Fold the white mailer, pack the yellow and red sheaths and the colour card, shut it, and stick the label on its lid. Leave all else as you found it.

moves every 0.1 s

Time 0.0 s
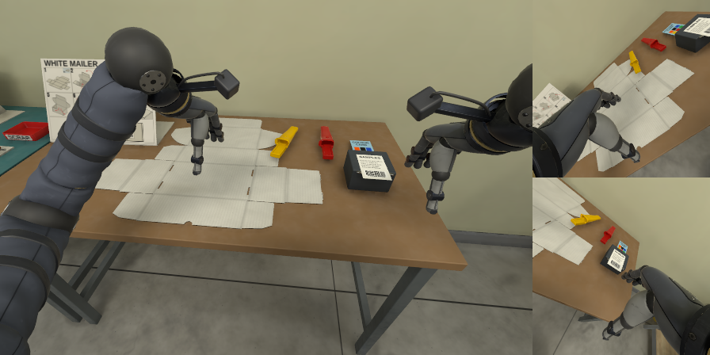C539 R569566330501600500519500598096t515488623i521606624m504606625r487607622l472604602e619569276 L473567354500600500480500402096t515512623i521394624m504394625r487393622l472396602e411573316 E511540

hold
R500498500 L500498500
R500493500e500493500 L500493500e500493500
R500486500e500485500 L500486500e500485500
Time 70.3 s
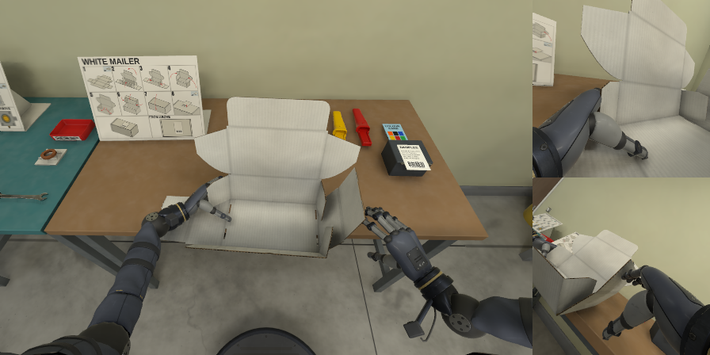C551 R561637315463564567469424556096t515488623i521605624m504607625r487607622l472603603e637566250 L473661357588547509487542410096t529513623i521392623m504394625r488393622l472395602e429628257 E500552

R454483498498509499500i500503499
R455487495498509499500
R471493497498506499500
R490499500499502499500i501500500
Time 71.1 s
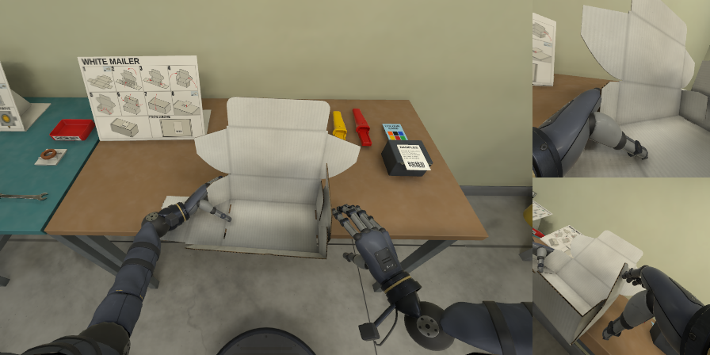C551 R547633313471567568474426562096t515488623i521607623m504607625r487607622l472603603e633575255 L473661357588547509487542410096t529513623i521392623m504394625r488393622l472395602e429628257 E500552

R497513498499508499500i501499501e492516510
R493524495498517499500i501498501 Li501497498
R486524497497522499500 Lt467508493i501497498
R479517500497524499500i501497500 Li501497498
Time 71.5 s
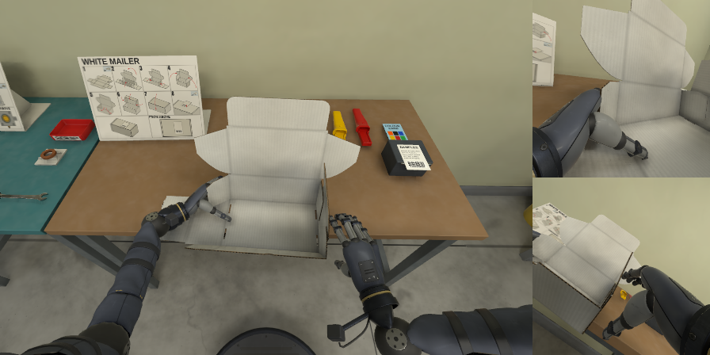C551 R543641312489569572490427568096t515488623i521606624m504607625r487607622l472603603e626588260 L473661357588547509487542410096t529513623i521392623m504394625r488393622l472395602e429628257 E500552

R474509502498516499500i501498500 Li502497498
R472501505499504499500i501497501 Li502498498
R478494509499492500500i501495502 L500511496508501502500
R486489512500483500500i501495502e513478511 L500509495512501502500
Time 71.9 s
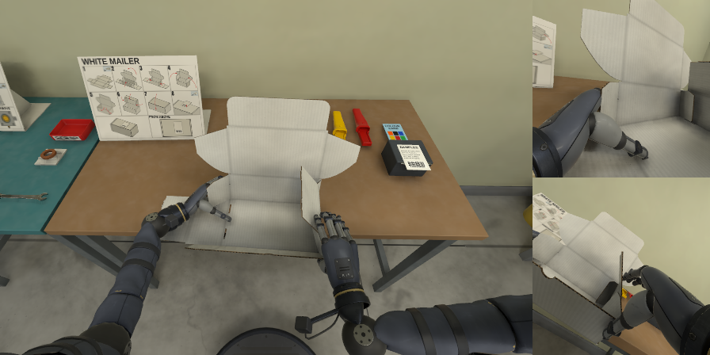C551 R534640314490569571491428569096t515488623i520601625m504607625r487607622l472603603e617599264 L473660356588547511487545411096t530513623i519392623m504394625r488393622l472395602e429628257 E500552

R491488514500481499500i502496501 L500508495514501502500
R493488517499483500500i502496501 L500508495515501502500
R495491519498489500500i502497501 L501507495516501502500
R497493519499495500500i502496501 L502507495516501502500
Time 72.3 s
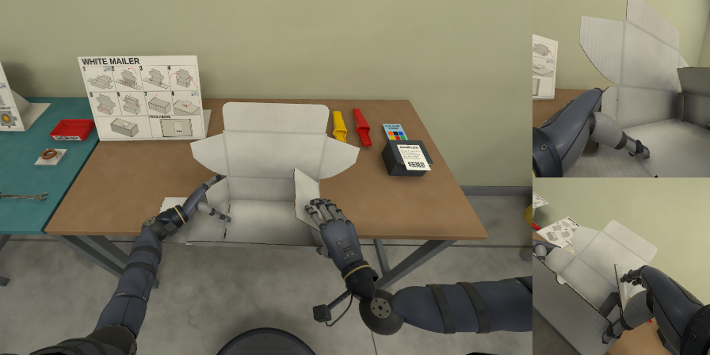C551 R532636320476570567477429566096t515484622i521597626m504607625r487607622l472603603e623588267 L472659356588544518488557418096t532513623i518393623m504394625r488393622l472395602e432628256 E500552

R498497513499498500500t501506502i502497501 L503508496
R499500507i501499500 Li506497498
Rt501505502 Li506497498
Ri500502500 Li506497498
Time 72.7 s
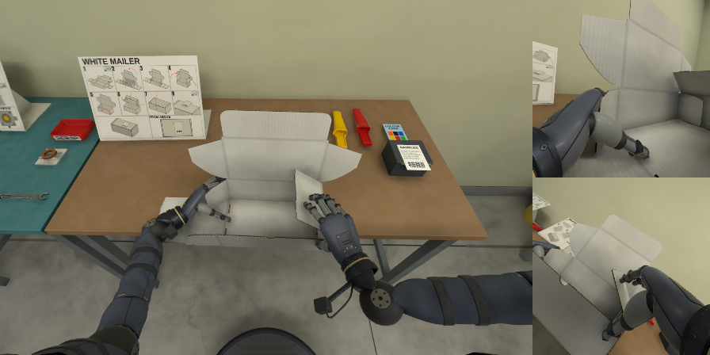C551 R531635322475571566476429566096t515487623i521594627m504607625r487607622l472603603e623587269 L472658356588543519488560421096t532513623i521393624m504394625r488393622l472395602e433628256 E500552

Li506497498
Rt500504501 Li505496498
Ri500503499
Ri500504498 L503511499507501503500t464508493
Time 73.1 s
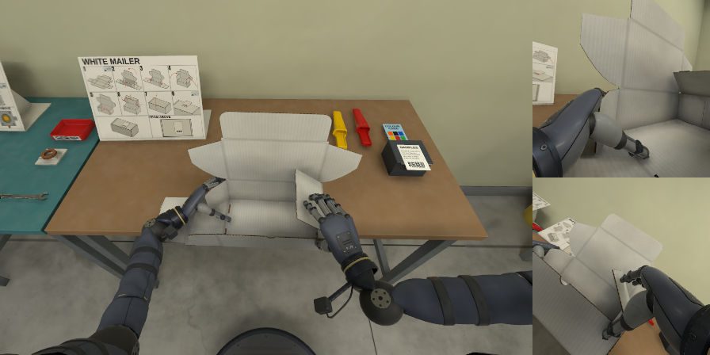C551 R531635322475571566476429566096t516488623i521597627m504607625r487607622l472603603e624587269 L472658356588542519488560421096t532513623i522393624m504394625r488393622l472395602e433628256 E500552

Ri500505498 L503510498509501503500
Rt499503501i501503499 L502510498509501503500
Ri501500501
Ri501497501 Li503497498
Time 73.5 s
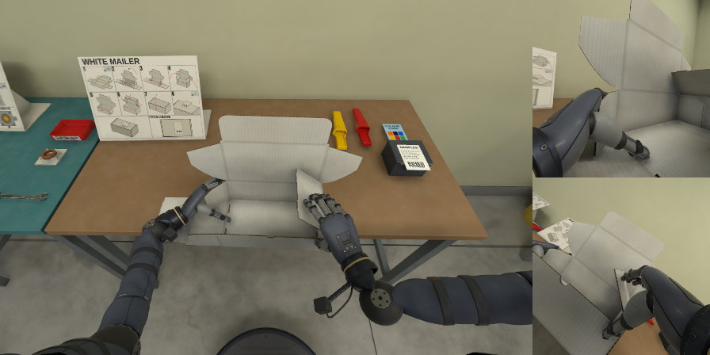C551 R531635323475570566476429566096t515488623i521601626m504607625r487607622l472603603e623587269 L472657355589542521488563423096t532513622i522392623m504394625r488393622l472395602e433629256 E500552

Ri501498501 Lt463507493
Ri501499500
hold
Rt499502500e498494511
Re495489521 Li503497498
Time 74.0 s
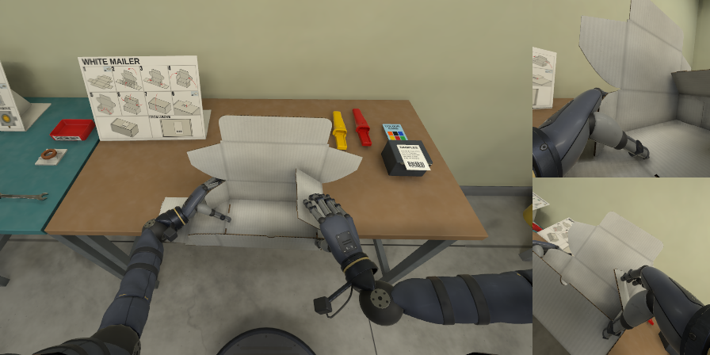C551 R531635323475570567476429566096t515489623i521601626m504607625r487607622l472603603e623586271 L472657355589542521488563423096t532513622i521392623m504394625r488393622l472395602e433629256 E500552

Rt499501500i500499500e493487524 Lt464507493
R499501502i500498500e492487524
Re491486525 Lt464507493i503497498
Rt499502500i500496501e488486526 Lt465507493i503497498
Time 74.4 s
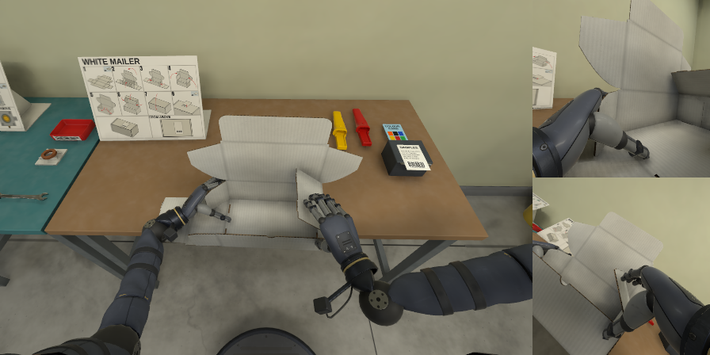C551 R531635323475570567476429566096t515488623i521600625m504607625r487607622l472603603e620580281 L472657355589542521488563423096t532513622i521392623m504394625r488393622l472395602e433629256 E500552

Ri500495502e486485527
R499502502i500494502e484485527
Ri500495501e482486526
Rt500503500i501497500e479485527 Lt466508494
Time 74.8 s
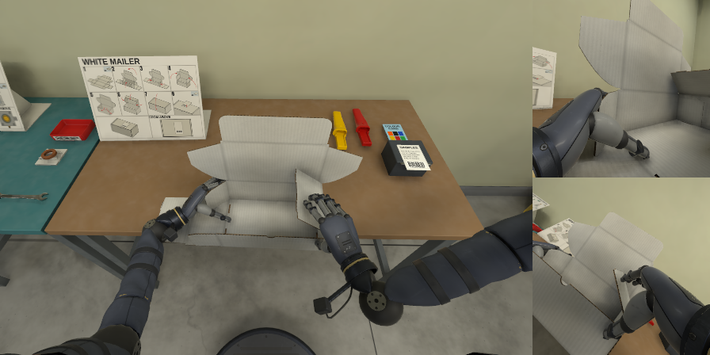C551 R531635323475570567476429566096t515489623i520597626m504607625r487607622l472603603e613574293 L472658355589542521488563424096t532513622i521392623m504394625r488393622l472395602e434629256 E500552

R498505507494497497500i501499500e484478523
R496513515486493493500t500503501i501498501e494470515 Lt467508494
R496517519479493491500t501503501i500497501e498465511 Lt468508494
R498517517476496491500i500498500e494466511
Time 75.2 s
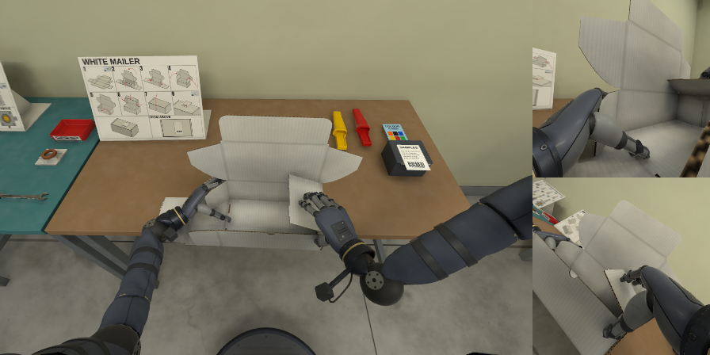C551 R531640327477583551466444576096t516491623i521597627m504607625r487607622l472603603e609562300 L472658356588542521488564424096t532513622i521392623m504394625r488393622l472395602e433628256 E500552

R500515513474499493500i500500499
R502514512474500497500i500501500
R503511510481501500500t498502501i499499501 Lt469509494
R504512506489501500500i499497501 Li504498499
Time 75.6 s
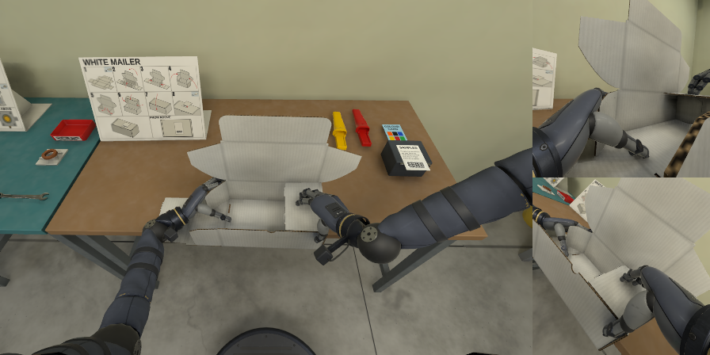C551 R531643330480595522463471588096t516492623i522598626m505609624r487607622l472603603e608550304 L472658356588542521488564424096t531512623i520391623m504394625r488393622l472395602e434629258 E500552

Rt499498500i498498500m498497501
Rt499496499i498499499m498496501
Rt499496499i497498500 Lt471510494i505499499
Ri497497501m497496502 Li506499499
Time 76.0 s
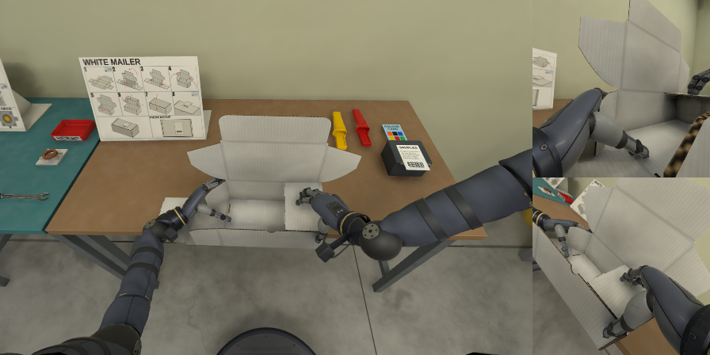C551 R531643330479595522463471588096t515489623i522598625m506609624r488607622l472603603e609550303 L472658356588542521488564424096t532512623i520391623m504394625r488393622l472395602e434629258 E500552

Rt500498500i497496502m497495503 Lt472510494i506499499
Ri497495501 Lt472510494i506500499
Ri497497500m497495502 Lt473510495
Ri497499499m497495501
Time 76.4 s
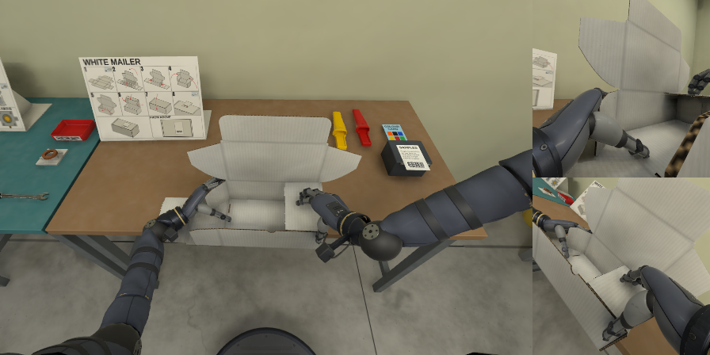C551 R531643330478595522463471588096t515487623i521597627m505608625r487607622l472603603e609550303 L472658356588542521488564424096t532512623i521392623m504394625r488393622l472395602e434629258 E500552

R504515500497496496500i497498500m497495502
R506517489505484494500i497497501m497495502e513512489
R509517484507474494500e528517474 Lt473510495i504500500
R511512487502467496500m501491502e531507468 Lt471510495
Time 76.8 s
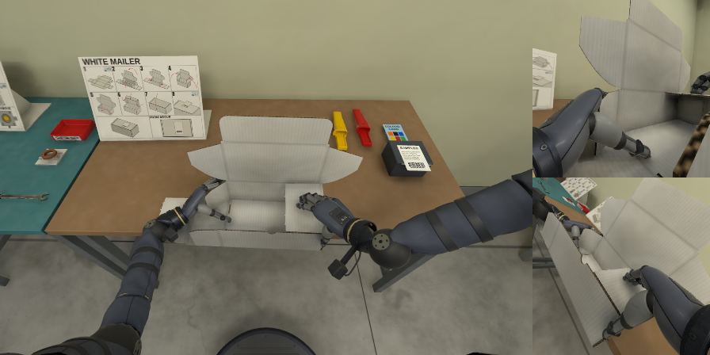C552 R533645326478593529444464575096t516487623i516606624m500611625r487607622l472603603e616554295 L472658355588542521488564424096t534513622i523393624m504394625r488393622l472395602e434628256 E500552

R512509491497467497500i501489503m502489502e525499472
R509508496496476496500i502487503m502488502e515500482 Lt470509495i502499499
R505509498496485497500i502487503m503488502e508506489 L501511499504500502500t470509495
R503509499495489497500i503486503e507512489 Lt469509495i501499499
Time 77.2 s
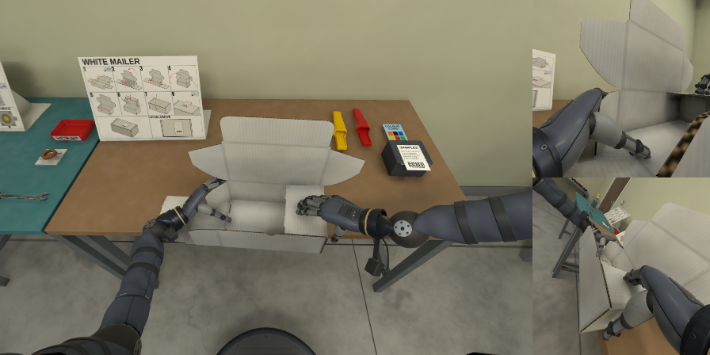C551 R536644325471593521421465550096t515487623i516605624m499609625r487607622l472603603e624555285 L473658355588542521488564425096t534513622i524393624m504394625r488393622l472395602e434628256 E500552

R500509498495489497500i504486504m505488502e509523483 Lt468508495i500499499
R503510498496489497500i504486504m506487502e510531476 L501512498i500498499
R505511499497490496500i505487503m505488502e507533476
R506512499497490496500i505488503m505488502e503529481 Lt468508495i500498499
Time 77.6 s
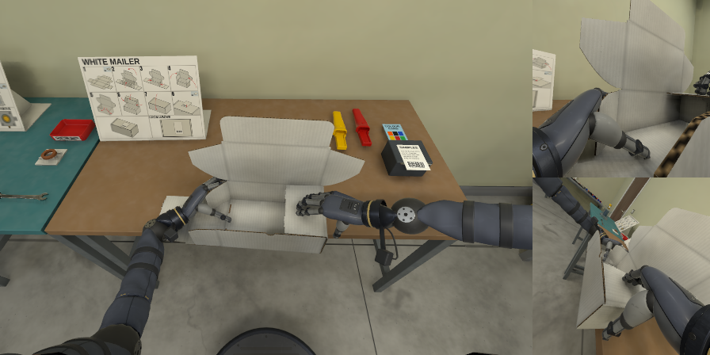C551 R536644327470594516415466540096t515487623i518602625m502607625r487607622l472603603e629567275 L473657356588542521488565425096t533513622i522393624m504394625r488393622l472395602e434629256 E500552

R507512499497490495500i505489503e500519490 Lt467508494i500498498
R507512505496483494500i505489503e493517503
R508512514496470493500i505488503 Lt466508494i501497498
R506511514497470493500m503488502 Lt466508494
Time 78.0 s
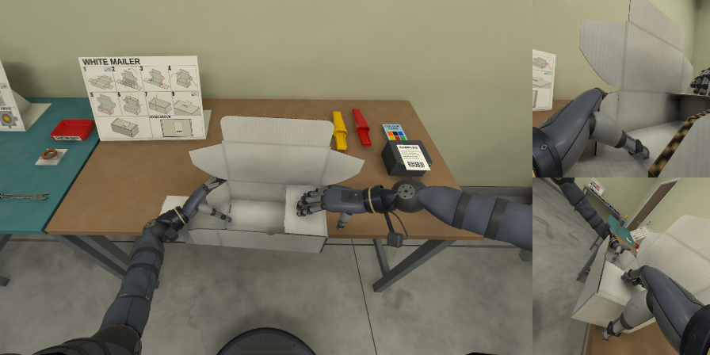C551 R538643331470595507406469517096t515487623i522603625m504607625r487607622l472603603e626575275 L473657356588542521488564424096t532513622i520393624m504394625r488393622l472395602e434629257 E500552

R504512507
R503512500498495495500 Lt466508494
Rm502489503 Lt465508494
Ri499489502
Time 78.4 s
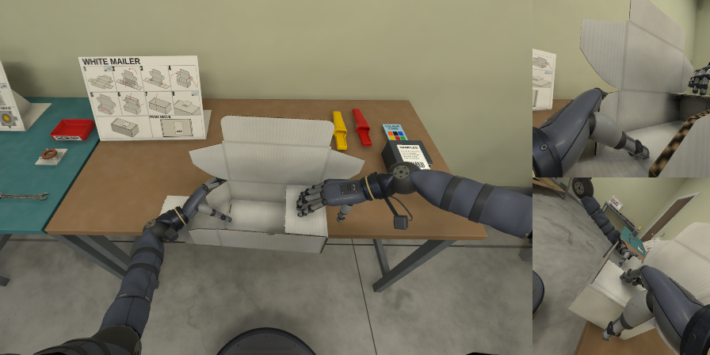C551 R539643333470595503405470505096t515487623i524602625m505606625r487607622l472603603e624576278 L473657356588542521488564424096t532513622i521393624m504394625r488393622l472395602e434629257 E500552

R502513498t500508502i497487502m500488501r500492500l500493504
R500512499498498494500t500512501i497487500m500488500r500488500l500490505
R498511499499498492500t500512501m500488500r500489500l500490505 Lt465507493i502497498
R498511500499499492500t500512500i499488500m501487501r500489500l500494503 Lt464507493
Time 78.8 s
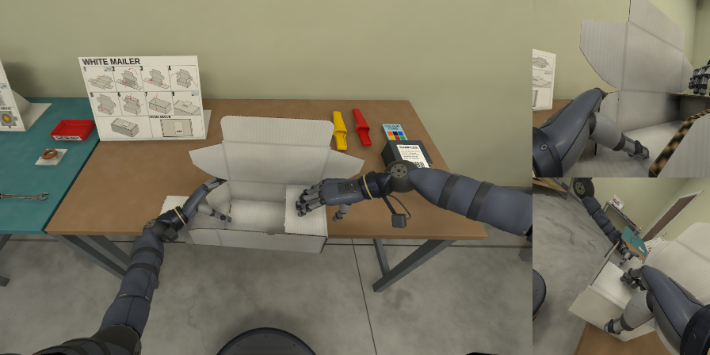C551 R537642332472596502404472504086t515498624i522598625m503602624r488596622l472594607e623576280 L473657356588542521488564424096t532513622i521393623m504394625r488393622l472395602e434629257 E500552

R498511500499499493500t500505500i499492501m501486501r500495500l500496502 Lt463507493
R498512501499499493500t500505500i499492501m501486501r500496500l500496501 Lt462507492
R498512501498499492500t500504500i499492501r500496500
R497513501498500492500m501494501 Lt463507493
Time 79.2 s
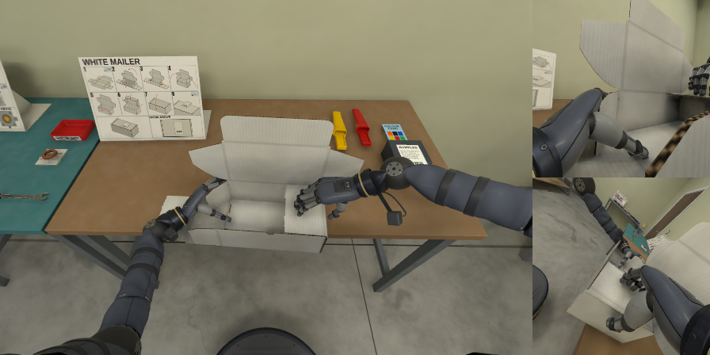C551 R536641333476597502403476504074t515505624i522593625m503597624r488590622l472589609e622575282 L473657356588542521488564424096t531513623i520392623m504394625r488393622l472395602e434629257 E500552

R497514501499500492500i499493500m501494501 Lt463507492i504497498
R498516501499500492500m501494501 Li504497498
R498517501499499492500m501494501 Lt465508493i504498499
R499518501499499491500m501494501
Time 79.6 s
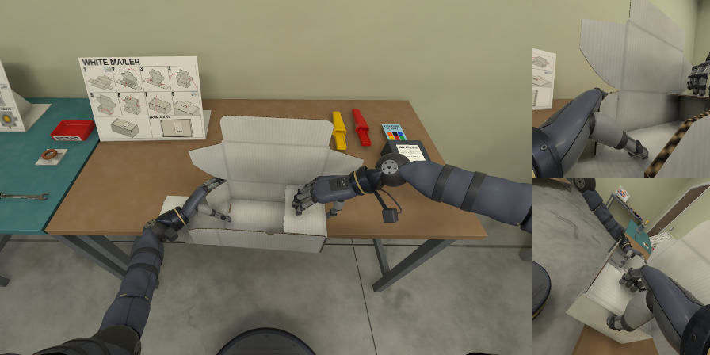C551 R534641333479598502402479504069t515507624i522589624m503593624r488587622l472589609e621573284 L473657356588542521488564424096t530513623i520392623m504394625r488393622l472395602e433629257 E500552

R500520501499500491500m501494501
R501522501498500491500t500506500i499494501m501498501r500496500l500497500 Lt466508493
R500526501498500489500t500513499i499492501m501497501
R499533501498500485500t500516499i499490501m501496501
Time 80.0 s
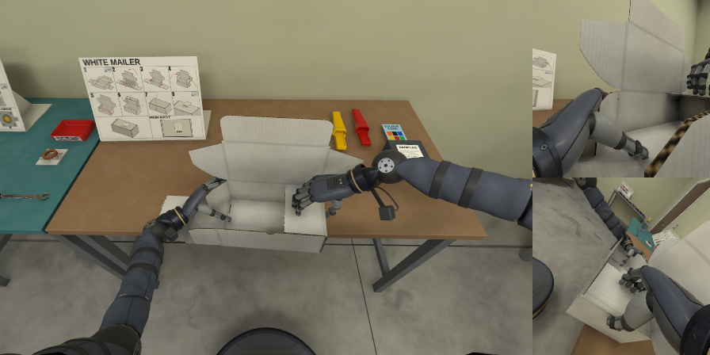C551 R534640334484599501401484504067t516507624i523587624m504591624r488584622l472586609e620572286 L472657356588542521488564424096t530513623i521392623m504394625r488393622l472395602e433629258 E500552

R499540500498500484500t500513499i498492501m500497501 Li504498499
R495522505500500490500t500508500i499494500m500496500r500496500l500496500 Lt466508493
R496514502t499506500i500499500m500498500
R497509501501500497500t499505500i500501500 Li503497498
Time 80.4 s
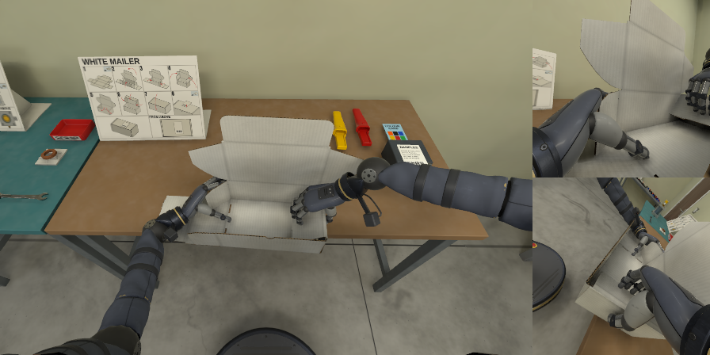C551 R534651332499600499400499504056t515511624i521579625m504586625r488581622l472582609e616573290 L473657355588542521488564424096t531513622i522393624m504394625r488393622l472395602e433629256 E500552

Rt499504500 Li503497498
Rt500503500m500501500 Lt466508494
Rt500503500i500501500
R499506499500501500500t501512499i500498500m500499500e499500501 Lt466508494i502497498
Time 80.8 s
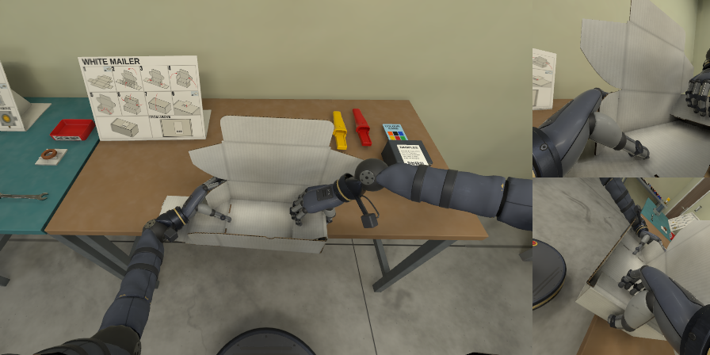C551 R534652332500600500400500504059t515510624i521581625m504586625r488580622l472582609e616573290 L473657355588542521488564424096t532513622i522392623m504394625r488393622l472395602e434629256 E500552

R500511493500503498500t502524497i500492500m500495500e501499499 Lt467508494
R501515491500504497500t503536492i500485498m500492499e500501499 Lt466507494
R500517494500502497500t504535492i500485498m500493499 Li501497498
R498516498499500497500t505535490i500484497m500491499r500497500l500497500 Li501497498
